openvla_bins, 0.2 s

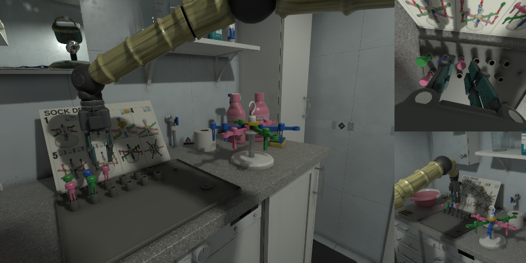R -301 76 607, 5 97 22, 89 -15 44, 32. Base. Camera 307, -5 -97 -22

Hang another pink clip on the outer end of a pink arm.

130 135 130 128 128 128 72 128 128 128
